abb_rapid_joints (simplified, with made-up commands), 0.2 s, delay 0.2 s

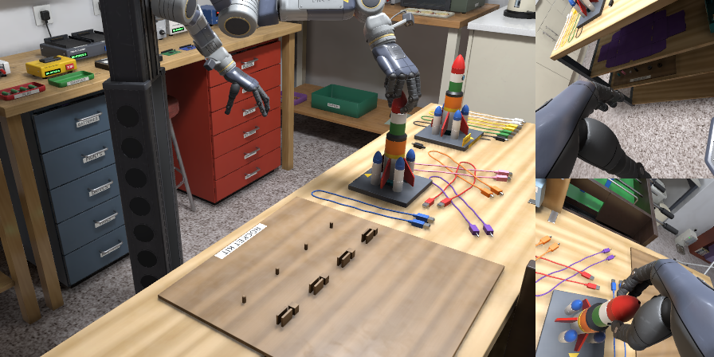R joints -59 43 62 67 -68 -71 61, 548 -98 1016, -1 1 -100, 63 -78 -1, 28, tips 13 26 123, 23 70 125, 6 69 124, -10 42 56, -22 41 51. L joints 66 -41 18 94 58 -62 -113, 124 254 856, 0 0 -100, -100 0 0, 96, tips 15 12 123, 21 -106 124, 4 -106 125, -13 -107 122, -28 -104 102. Torso joints 813. Base. Camera 417 -1309 1428, -13 88 -45, 99 14 -1
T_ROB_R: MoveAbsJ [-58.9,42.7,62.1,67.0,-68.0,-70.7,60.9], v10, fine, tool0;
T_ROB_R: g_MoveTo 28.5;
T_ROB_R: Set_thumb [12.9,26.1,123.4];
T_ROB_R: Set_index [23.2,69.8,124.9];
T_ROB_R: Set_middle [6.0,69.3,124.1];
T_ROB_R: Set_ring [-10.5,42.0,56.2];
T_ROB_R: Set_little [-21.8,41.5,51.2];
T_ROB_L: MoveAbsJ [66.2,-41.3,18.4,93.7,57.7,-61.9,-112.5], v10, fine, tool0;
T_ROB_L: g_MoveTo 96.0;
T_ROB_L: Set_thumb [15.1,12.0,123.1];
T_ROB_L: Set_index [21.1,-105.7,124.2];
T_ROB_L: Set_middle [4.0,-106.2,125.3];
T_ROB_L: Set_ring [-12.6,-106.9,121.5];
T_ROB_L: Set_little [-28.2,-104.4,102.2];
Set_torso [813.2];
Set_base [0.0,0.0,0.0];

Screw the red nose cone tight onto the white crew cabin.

T_ROB_R: MoveAbsJ [-40.8,59.3,60.0,32.4,-83.4,-93.1,113.6], v800, fine, tool0;
T_ROB_R: g_MoveTo 13.6;
T_ROB_R: Set_thumb [18.7,39.6,120.5];
T_ROB_R: Set_index [22.3,62.3,123.8];
T_ROB_R: Set_middle [6.0,63.5,122.6];
T_ROB_R: Set_ring [-10.7,42.2,55.9];
T_ROB_R: Set_little [-21.3,41.2,51.4];
T_ROB_L: MoveAbsJ [66.2,-41.3,18.3,93.7,57.6,-61.9,-112.4], v10, fine, tool0;
Set_base [0.0,0.1,0.0];
